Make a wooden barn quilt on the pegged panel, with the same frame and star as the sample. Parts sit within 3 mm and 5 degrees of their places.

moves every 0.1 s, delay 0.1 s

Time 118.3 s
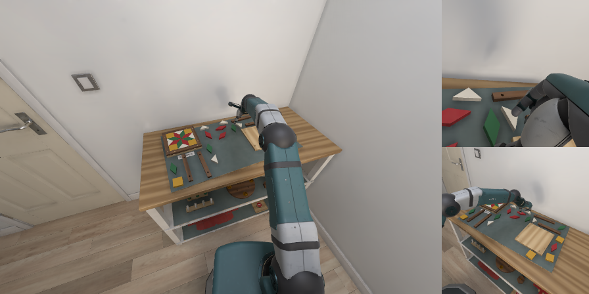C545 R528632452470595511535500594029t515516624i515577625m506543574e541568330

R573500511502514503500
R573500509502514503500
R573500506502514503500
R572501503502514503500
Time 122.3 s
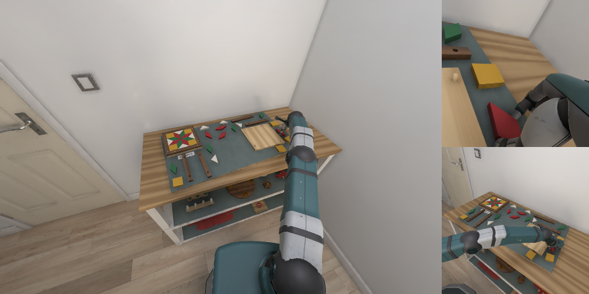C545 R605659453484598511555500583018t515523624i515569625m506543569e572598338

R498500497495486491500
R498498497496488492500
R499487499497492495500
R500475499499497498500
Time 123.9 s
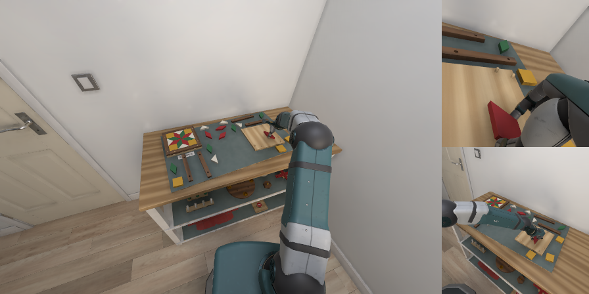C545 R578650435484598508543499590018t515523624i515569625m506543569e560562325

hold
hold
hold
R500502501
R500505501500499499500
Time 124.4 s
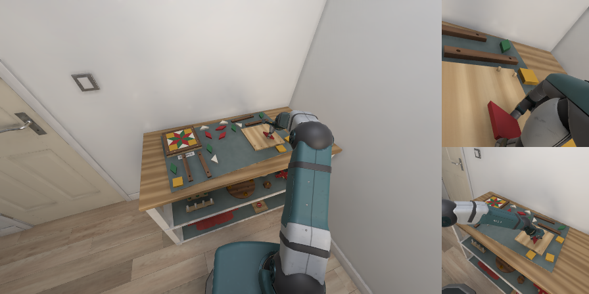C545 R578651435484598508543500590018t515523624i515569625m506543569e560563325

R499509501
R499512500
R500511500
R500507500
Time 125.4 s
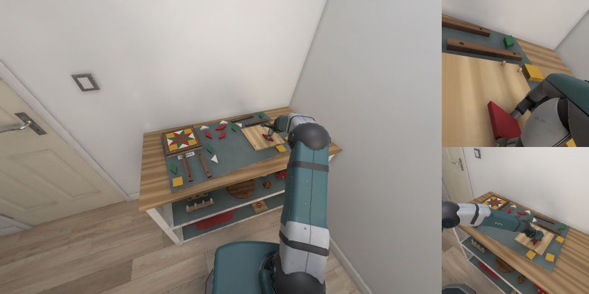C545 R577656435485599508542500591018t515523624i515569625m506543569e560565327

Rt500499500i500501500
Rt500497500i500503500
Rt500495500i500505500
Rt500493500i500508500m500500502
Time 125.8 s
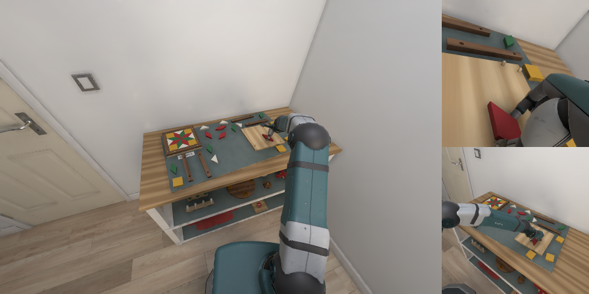C545 R577656435485599508542500591023t515520625i515572626m506543569e560565327

Rt500495500m500500504
Rm500500505
Ri500501500
hold
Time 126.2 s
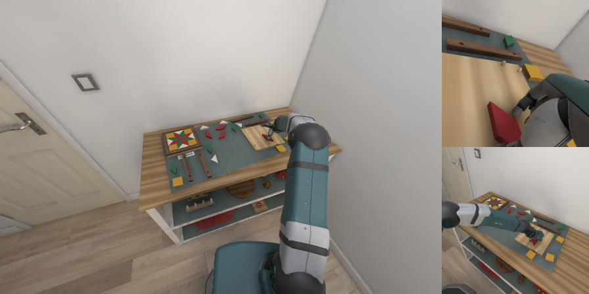C545 R577656435485599508542500591030t515516625i515578626m506543573e560565327

R500498500
R500492500
R498484499500499499500
R484479497499494498500
R466479494498489496500
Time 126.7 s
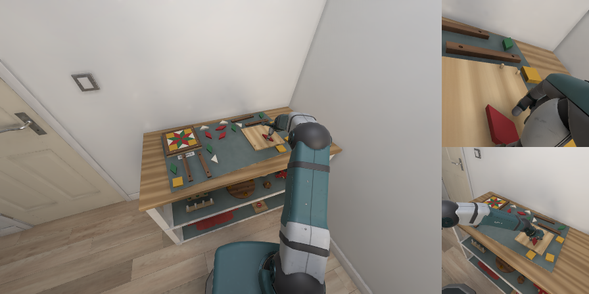C545 R577653435485599508542499591031t515515624i515578626m506543574e559563325

R449484491498484494500
R440492486498481493500
R435498483498479492500
R434500480498479492500
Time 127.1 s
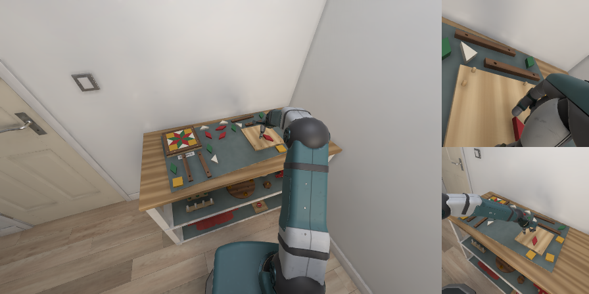C545 R559646431492600503522499597031t515515625i515578626m506543574e552556321

R435500477499479492500
R436500474500478492500
R437500471500478492500
R438500469501478492500
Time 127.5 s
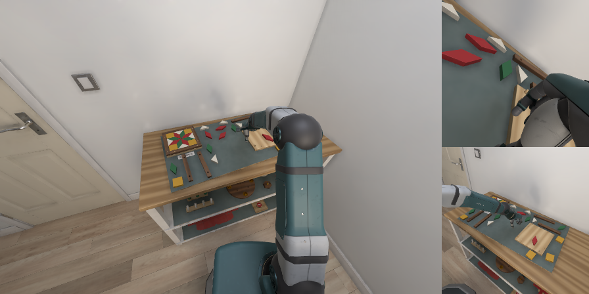C545 R534646421503600501491499600031t515515625i515578626m506543574e542550316

R439500466501477492500
R441500463502477492500
R443500460503477492500
R445501456504476492500
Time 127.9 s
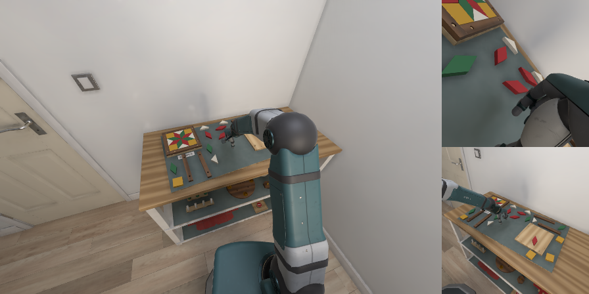C545 R510646408514599507459500591031t515515625i515578626m506543574e534545308

R447501453505476492500
R449501451506476493500
R452500449507475493500
R455501446508475493500
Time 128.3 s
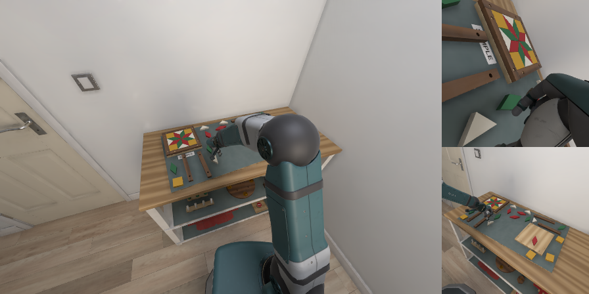C545 R490646390521596520431500572031t515515625i515578626m506543574e528540297

R458501443510474493500
R461501442511474494500
R467501444511476495500
R474501450510479496500
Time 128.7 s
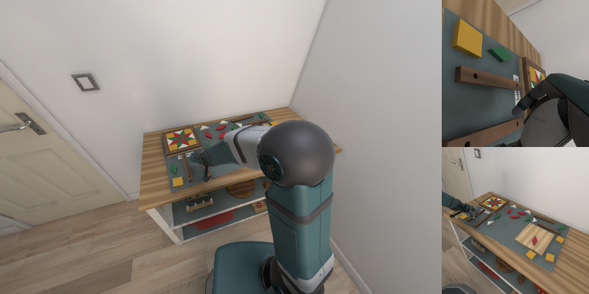C545 R474646368519589541409500542031t515515625i515578626m506543574e526535286

R484501469507487498500
R493501487
hold
hold
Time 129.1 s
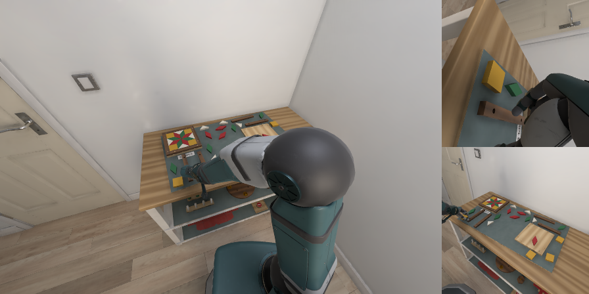C545 R467646355513583554403500523031t515515625i515578626m506543574e526533280

hold
hold
hold
B499500494
B498500483
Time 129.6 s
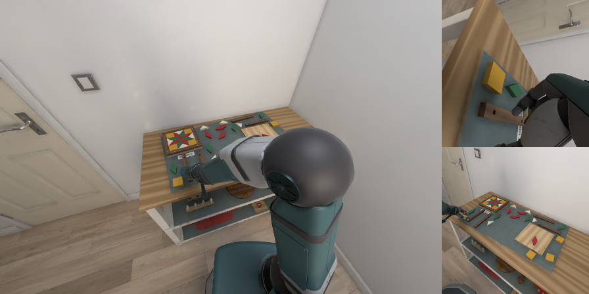C545 R466647355512584553403500523031t515515625i515578626m506543574e526533280

B497500470
R501500501 B497500458
B496500448
B494500438
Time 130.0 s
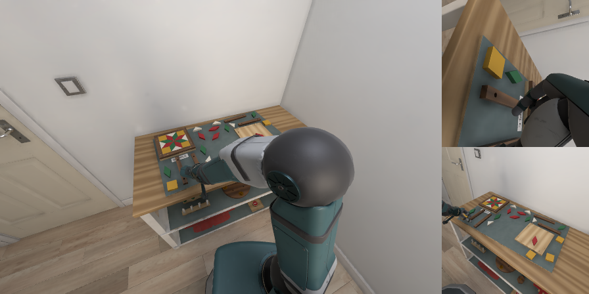C545 R467647355513584553403500523031t515515625i515578626m506543574e527533281

B493500431
R501499500 B493500424
B493501420
B493501418
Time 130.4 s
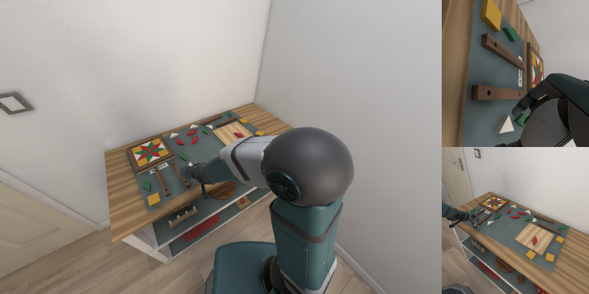C545 R467646355513584553403500523031t515515625i515578626m506543574e527533280

B492501419
B492501420
B493501424
B494501430
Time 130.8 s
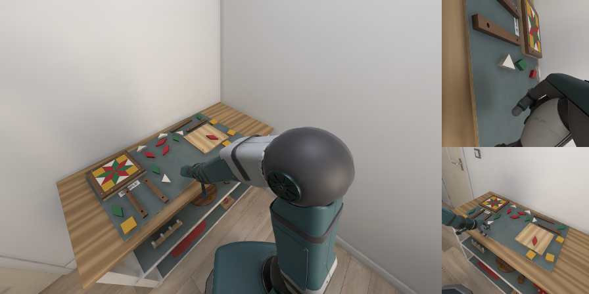C545 R467646355513584553403500523031t515515625i515578626m506543574e527533280

B494500437
B495500446
R500500499 B496500456
B497500468
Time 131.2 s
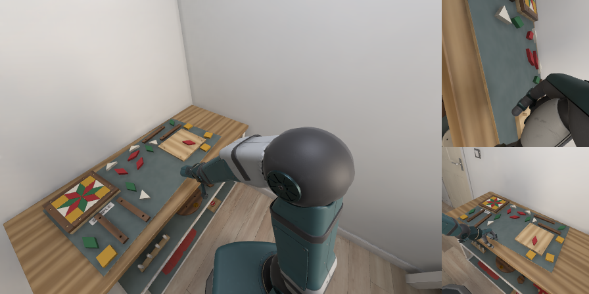C545 R467646355513584553403500523031t515515625i515578626m506543574e527533280

B498500480
B501500492
R499500500 B508500494
B520500490
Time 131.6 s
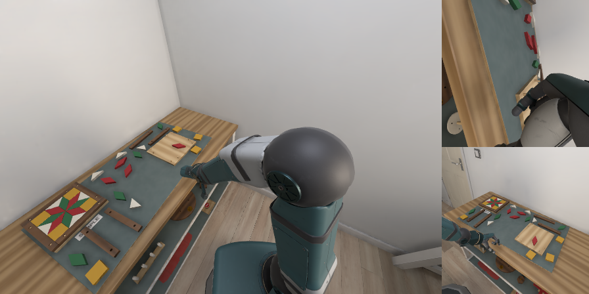C545 R467646355513584553403500523031t515515625i515578626m506543574e526533281

B533500481
B545499473
B555498466
R501500501 B562498463
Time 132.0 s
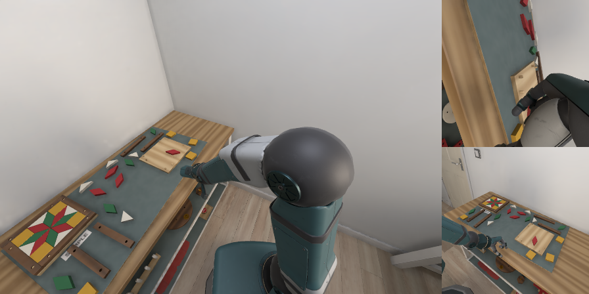C545 R466646355512584553403500523031t515515625i515578626m506543574e526533281

B566498462
B567498461
B564498462
B558498466
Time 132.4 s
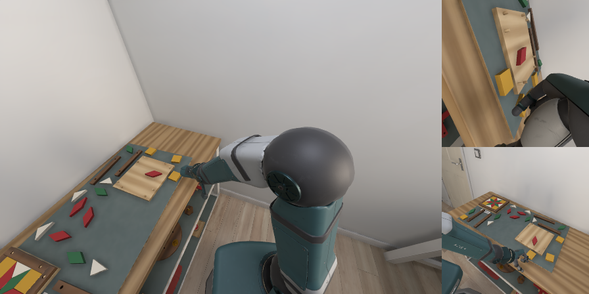C545 R467646355513584553403500523031t515515625i515578626m506543574e526533280

B550498470
B540499477
B528499485
R499499498 B514500493
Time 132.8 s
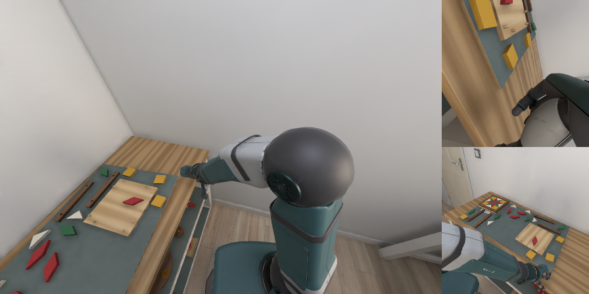C545 R466647355513584553403500523031t515515625i515578626m506543574e526533279

B508500503
B514500518
B528501534
B542502549
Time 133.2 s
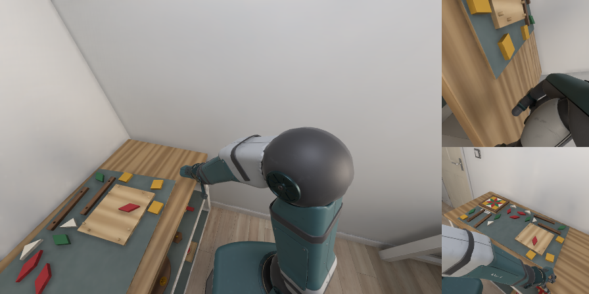C544 R466646355512584554403500523031t515515625i515578626m506543574e526533281

R499501501 B552503560
R499500499500499500500 B560503568
B565504573
B567504576
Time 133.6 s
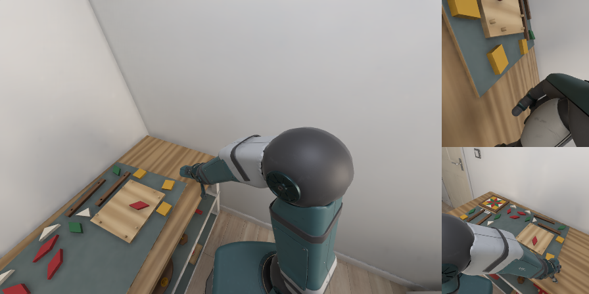C545 R466646355512584553403500523031t515515625i515578626m506543574e526533280

R499500500 B564504574
B558504567
R500500499500500500500 B550503558
B540502544
